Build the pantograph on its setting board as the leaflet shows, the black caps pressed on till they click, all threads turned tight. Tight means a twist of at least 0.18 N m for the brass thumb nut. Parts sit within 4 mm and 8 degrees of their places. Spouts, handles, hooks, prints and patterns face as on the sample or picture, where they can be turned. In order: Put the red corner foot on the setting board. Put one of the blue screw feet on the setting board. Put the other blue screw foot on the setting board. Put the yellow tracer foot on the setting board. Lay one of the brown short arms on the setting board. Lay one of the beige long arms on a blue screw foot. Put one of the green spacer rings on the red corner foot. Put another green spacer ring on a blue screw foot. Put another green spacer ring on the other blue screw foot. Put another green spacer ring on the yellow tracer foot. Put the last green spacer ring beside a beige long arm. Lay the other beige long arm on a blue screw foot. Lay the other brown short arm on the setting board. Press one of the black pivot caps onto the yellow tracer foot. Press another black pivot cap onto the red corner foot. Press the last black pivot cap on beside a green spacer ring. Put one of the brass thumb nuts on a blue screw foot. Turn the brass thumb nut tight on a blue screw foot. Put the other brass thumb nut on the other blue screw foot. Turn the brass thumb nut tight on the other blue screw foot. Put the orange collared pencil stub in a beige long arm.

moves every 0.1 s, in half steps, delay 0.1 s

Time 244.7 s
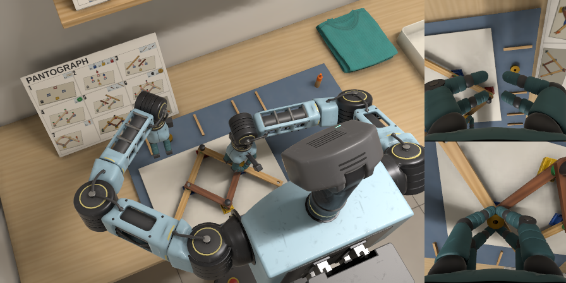C564 R516835394500600499417500444000t519495631i519507632m481508631r481494631e592779407 L456821404500600500471500596019t519517609i519483609m481482609r481517609e433753331

hold
R502500496500496500500m500494498
R502500496500492500500t499501498i500496497m500498498r500503498
R503500499500484500500t499494500i500504499m500504500r500495500
R503500499500474500500t499489500i500509499m500509500r500489500
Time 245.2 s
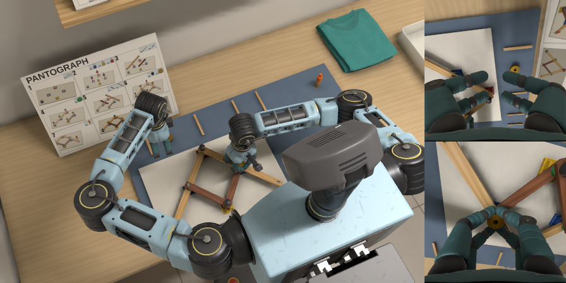C564 R516835393501600499419500442000t519494631i519508632m481508630r481493631e592779407 L456821404500600500471500596019t519517609i519483609m481482609r481517609e433753331

R503500499500440500500t500488500i500510500m500510501r500489500
R503500499500402500500t500490500i500510500m500509501r500489500
R503498499499374502500t500496500i500505500r500495500
R503498499499360502500i500502500m500501500r500499500
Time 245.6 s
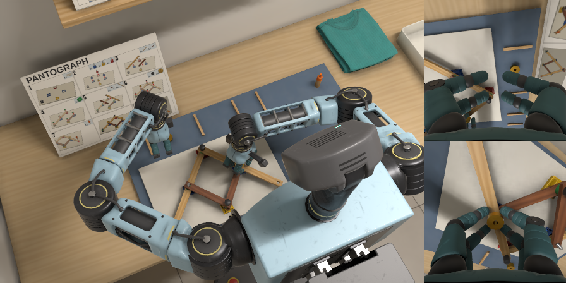C564 R517835393501600500444500417019t519482631i519517631m481518631r481482631e591777408 L456821404500600500471500596019t519517609i519483609m481482609r481517609e433753331

R503498499499356502500t500501500
R503498499500354500500i500499500
R503498499500352500500
R501498498500352500500
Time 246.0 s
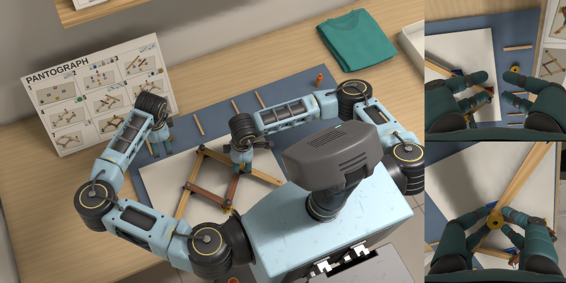C564 R517835393501600500518500402020t519482631i519518631m481518631r481482631e591772410 L456821404500600500471500596019t519517609i519483609m481482609r481517609e433753331

R503498499499352502500
R503498499497354501500
R503498499499352502500
R503498499499352502500
